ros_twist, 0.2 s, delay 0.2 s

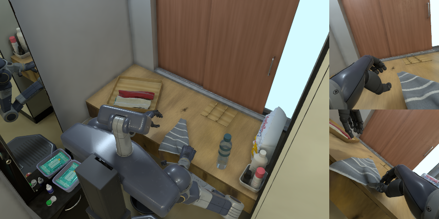R 450 -27 842, 49 20 -85, 80 28 53, 0, tips 17 46 121, 22 59 126, 4 55 124, -13 51 122, -28 53 109. L 508 212 913, 62 -32 -72, -79 -28 -55, 42, tips 15 -18 125, 21 -75 125, 4 -75 125, -13 -76 122, -27 -78 109. Base. Camera -413 -544 2235, 55 43 -72, 60 -80 -1

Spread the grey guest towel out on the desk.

right_twist: {linear: {x: 0.003, y: -0.003, z: -0.001}, angular: {x: 0.05, y: 0.00, z: 0.00}}
right_gripper: {position: 0.000}
right_thumb: {thumb_x: 0.000, thumb_y: 0.000, thumb_z: 0.000}
right_index: {index_x: 0.000, index_y: 0.000, index_z: 0.000}
right_middle: {middle_x: 0.000, middle_y: 0.000, middle_z: 0.000}
right_ring: {ring_x: 0.000, ring_y: 0.000, ring_z: 0.000}
right_little: {little_x: 0.000, little_y: 0.000, little_z: 0.000}
left_twist: {linear: {x: -0.115, y: -0.056, z: -0.032}, angular: {x: 0.27, y: -0.14, z: -0.02}}
left_gripper: {position: 0.042}
left_thumb: {thumb_x: 0.000, thumb_y: 0.000, thumb_z: 0.000}
left_index: {index_x: 0.000, index_y: 0.000, index_z: 0.000}
left_middle: {middle_x: 0.000, middle_y: 0.000, middle_z: 0.000}
left_ring: {ring_x: 0.000, ring_y: 0.000, ring_z: 0.000}
left_little: {little_x: 0.000, little_y: 0.000, little_z: 0.000}
cmd_vel: {linear: {x: 0.000, y: 0.000}, angular: {z: 0.00}}
